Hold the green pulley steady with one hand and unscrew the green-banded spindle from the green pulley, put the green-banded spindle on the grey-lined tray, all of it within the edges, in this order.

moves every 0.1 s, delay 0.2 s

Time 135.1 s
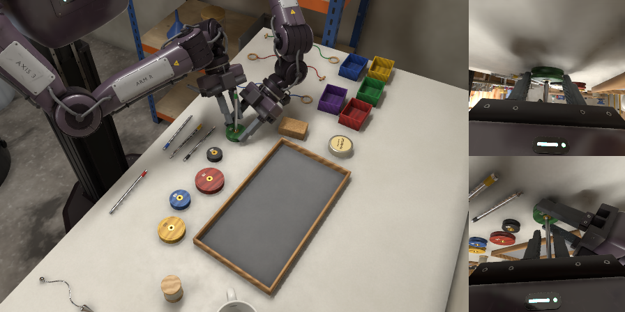C550 R497682431531582452584500554018e414644400 L495692430433560456555500417054e512599515

hold
R499500500500495500500
R499500499500485500500
R499499499500474500500
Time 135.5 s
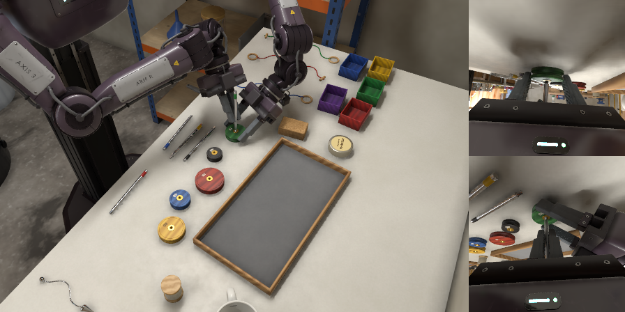C550 R497682431532582452584500555006e414643400 L495692430433560456555500417054e512599515

R499499499500462500500
R500499499499455500500
R499499500499452500500e501468441
R499500500500452501500
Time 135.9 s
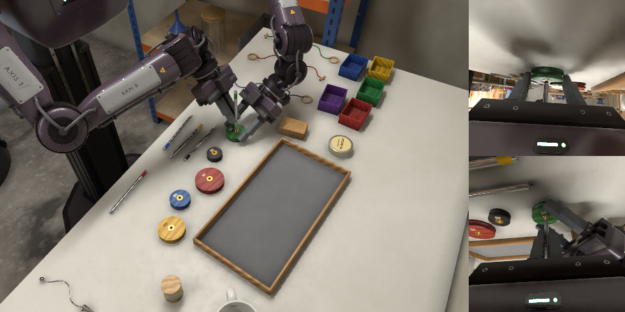C550 R497682431550582472549499587006e410643389 L495692430434560455556500417054e512599515

R499500500500452501500
R498500500499452500500
R498500501499451499500
R499500501500451500500e508474486
